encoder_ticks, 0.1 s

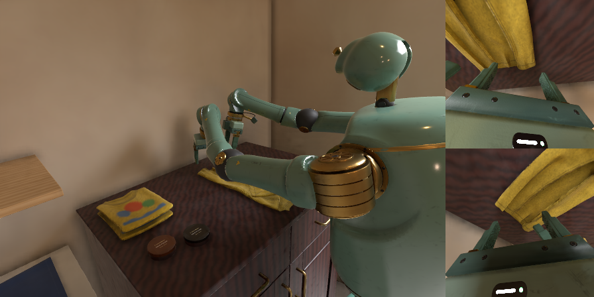R joints 92 -1 -42 38 95 -122 9, 675 -62 106, 11 22 -97, -88 47 0, 88. L joints 86 -1 -43 48 80 -114 42, 691 50 82, 28 -14 -95, 47 88 2, 88. Torso joints 273. Base. Camera -73 672 487, 69 -64 -35, -70 -72 -6
3095,2032,1575,2480,3125,657,2154,88,3026,2033,1558,2591,2955,753,2531,88,273,0,0,2048

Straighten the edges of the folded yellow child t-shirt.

3095,2032,1575,2479,3125,657,2153,88,3039,2033,1575,2572,2998,720,2439,88,273,0,0,2048
